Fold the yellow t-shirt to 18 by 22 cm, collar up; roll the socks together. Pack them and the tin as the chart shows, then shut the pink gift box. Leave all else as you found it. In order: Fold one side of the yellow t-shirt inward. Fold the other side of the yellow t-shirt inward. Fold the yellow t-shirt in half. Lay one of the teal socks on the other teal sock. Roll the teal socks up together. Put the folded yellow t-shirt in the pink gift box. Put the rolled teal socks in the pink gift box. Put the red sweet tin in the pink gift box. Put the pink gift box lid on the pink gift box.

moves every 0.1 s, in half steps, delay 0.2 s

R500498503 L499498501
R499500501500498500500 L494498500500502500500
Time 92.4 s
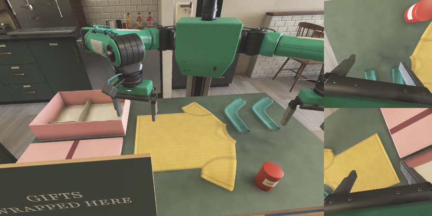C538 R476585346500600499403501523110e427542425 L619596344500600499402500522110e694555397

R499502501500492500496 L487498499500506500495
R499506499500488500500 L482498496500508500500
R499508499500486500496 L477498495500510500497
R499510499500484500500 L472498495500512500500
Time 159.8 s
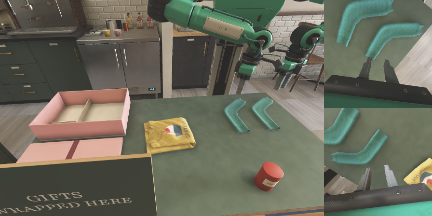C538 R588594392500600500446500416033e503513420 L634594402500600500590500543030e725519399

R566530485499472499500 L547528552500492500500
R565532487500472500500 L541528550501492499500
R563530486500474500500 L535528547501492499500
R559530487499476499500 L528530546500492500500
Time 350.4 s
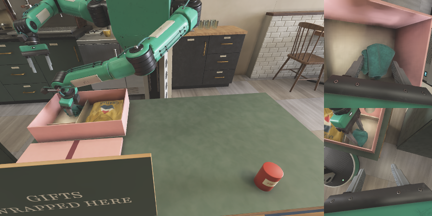C538 R337585444514593466412496452065e329514554 L375628416474592530503470595069e480554397

L514456488e512472484
L514450485e509470484
L514448485e515470484
L519450485
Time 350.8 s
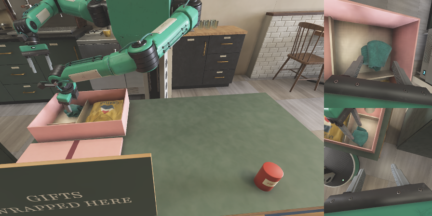C538 R337585444515593466412496452065e329514554 L378618413474592530503470595072e483548393

L522452485500498500504
L525454485499492499500
L529458484497490497500
L532462484497490497500
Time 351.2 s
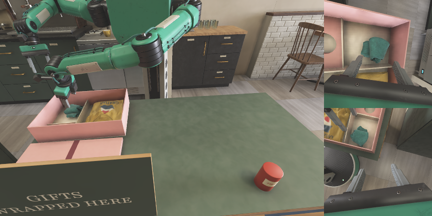C538 R337585444515593466412496452065e329514554 L381609410474592529501470596076e487544389

L535468486497490497500
L535472486497490497500e529472484
L534476488500492497500e524476487
L528482491500494497500
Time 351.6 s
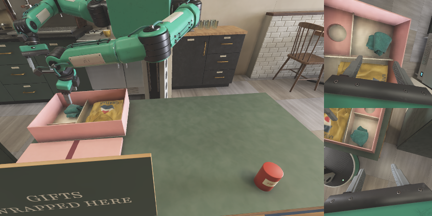C538 R337585444515593466412496452065e329514554 L389601406473593524492473596076e495536384

L522488494499494499500
L513492498
hold
hold
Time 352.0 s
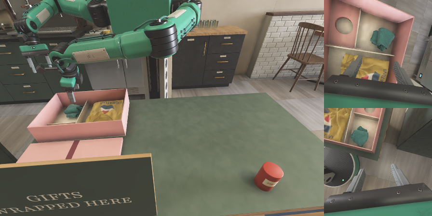C538 R337585444514593466412496452065e329514554 L393598404473594522488474596076e499533382

L493506504500502500506
L483514506500506500514
L475522509499508501500
L469528512499510501510
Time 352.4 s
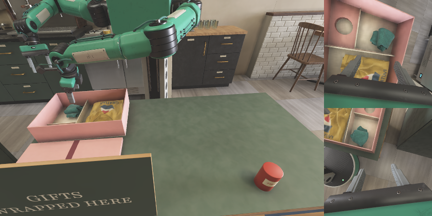C538 R337585444514593466412496452065e329514554 L391600405474594523490474596090e497534383

L466534515499512501500
L465538517499512501504
L464544518499510501500
L467546521499506501500e461528529
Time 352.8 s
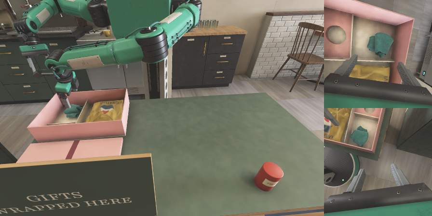C538 R337585444514593466412496452065e329514554 L384608408476594525498474597104e489540388

L472546523e463524528
L477546525
L486544520499500501500
L498542514
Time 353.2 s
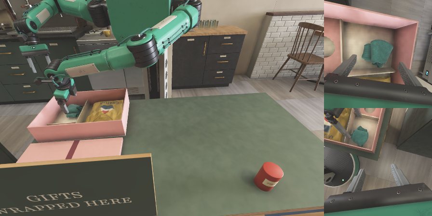C538 R337585444514593466412496452065e329514554 L377617412476594525501474597104e482545392

L503534506
L502526504
L502514504
hold
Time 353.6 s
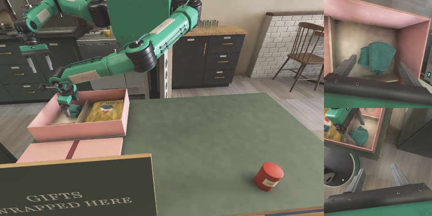C538 R337585444514593466412496452065e329514554 L376626414476594525501475597104e480551396

hold
hold
L504508501
L504518501500500503490
L501514499
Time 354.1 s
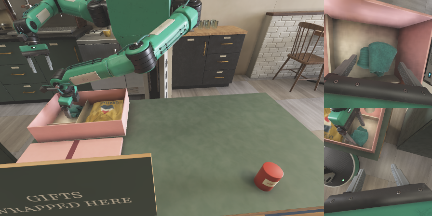C538 R337585444514593466412496452065e329514554 L376628414476594525501475597104e479552396

L503504494500500500484
L501500493
L501502493500500500488
L503502494
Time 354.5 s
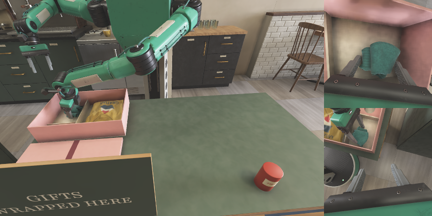C538 R337585444514593466412496452065e329514554 L376631414475594525501475597082e480554397

L504500493500500500488
L503500491e497496503
L503502491499500501489
L503502494
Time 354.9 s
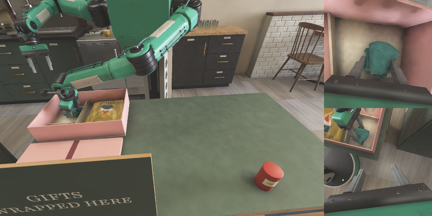C538 R337585444514593466412496452065e329514554 L376631412475594525501474597058e480555397

L504502496500500500490
L503500497503500500500
L503500497503500500490
L503502497503500500500
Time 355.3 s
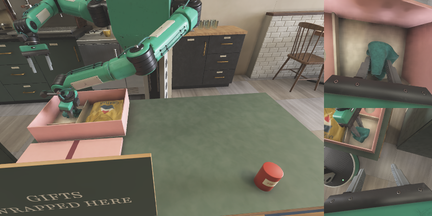C538 R337585444514593466412496452065e329514554 L376632410475594525502475597038e480555397

L501502496503502500500
hold
L503500500500500500500
hold
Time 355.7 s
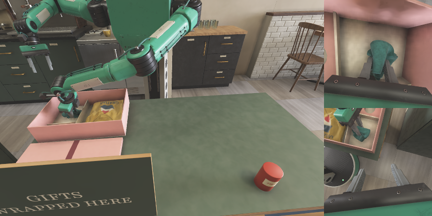C538 R337585444514593466412496452065e329514554 L376632409475593528502472596029e480556398

hold
hold
L503500500500500500494
L501498499
L501496499497500500500
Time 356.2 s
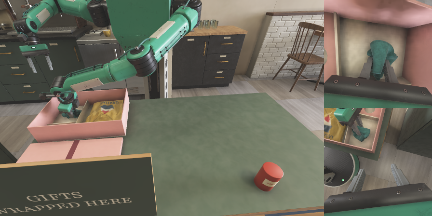C538 R337585444514593466412496452065e329514554 L376632409475593529502471596028e480556398

L500492503
L500490508
L502490518501500501500
L502492527503500500500
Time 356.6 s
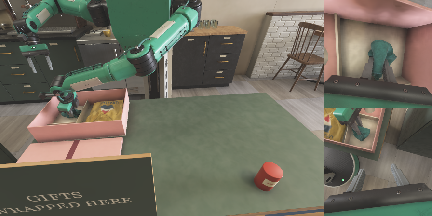C538 R337585444514593466412496452065e329514554 L376631410475593528502472596023e480555397

L501496534
L500498535
L499498533501502501500
L501498531504502501500e492502506
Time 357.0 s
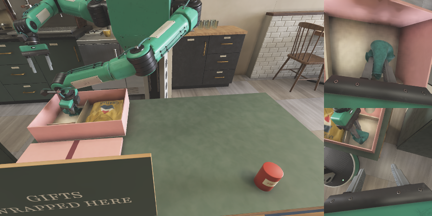C538 R337585444514593466412496452065e329514554 L376630415475592529502471596023e480555397

L501502525
L501504520
L500504514
L502504507
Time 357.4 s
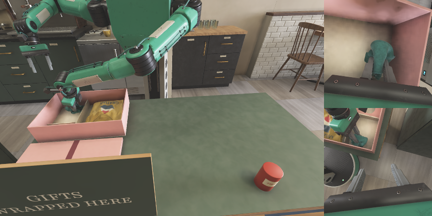C538 R337585444514593466412496452065e329514554 L376631421475592531503469595023e479556398

hold
hold
L503500503
hold
L501500501500500500505
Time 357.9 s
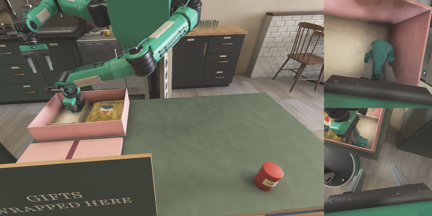C538 R337585444514593466412496452065e329514554 L376632422475592531503469595023e479556398

L501496499
L503490494500500500512
L503490489
L503492489500500500512
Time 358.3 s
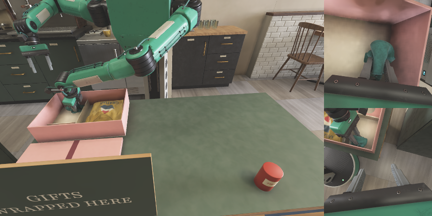C538 R337585444515593466412496452065e329514554 L376631422475592531503469595040e479556398

L503494489
L503492489500500500512
L503492489
L503490489500500500508
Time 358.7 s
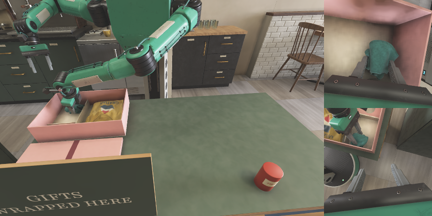C538 R337585444514593466412496452065e329514554 L376630419476592531503469595064e479556398

L505482491
L508474491
L510468490
L511464488e507476487
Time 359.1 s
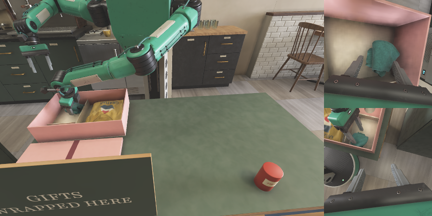C538 R337585444514593466412496452065e329514554 L376627417476592531503468595072e480555397

L515456487
L517448485
L516442483
L519440480500498500504
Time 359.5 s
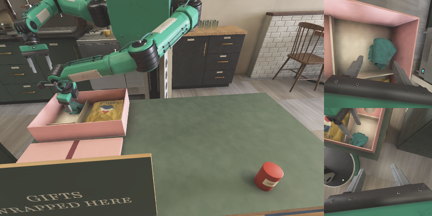C538 R337585444515593466412496452065e329514554 L379617413476592531503469595072e484548392

L531448479497492500500
L540456480493484499503e539456471
L545458479493482496500e539454473
L542462482496486496500e533462479
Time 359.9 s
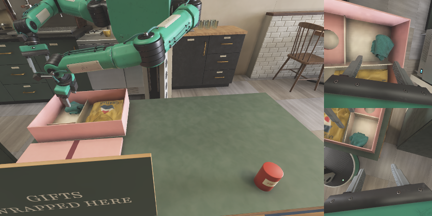C538 R337585444515593466412496452065e329514554 L384607409474592528498470595078e489543388

L525478491497492497500
L510492498
L503498500500500500500
hold
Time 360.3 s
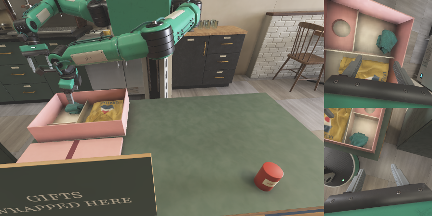C538 R337585444514593466412496452065e329514554 L391601406474594522489474596078e496534383

L504498501
L514494500500498500500
L525490496497494500500
L534488493496492502500
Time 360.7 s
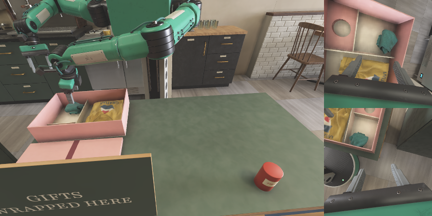C538 R337585444515593466412496452065e329514554 L392600405474594523489474596078e497534383

L539486490497492500500
L546482489496490499500
L551482487494488500500
L555482486494488500500e546470486
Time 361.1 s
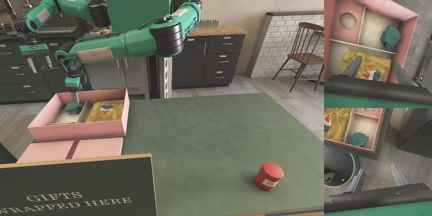C538 R337585444515593466412496452065e329514554 L398598403472594519483476596078e503532380

L559480484494488497500
L562480484494486497500
L567484484494484500500
L573486481494484500500
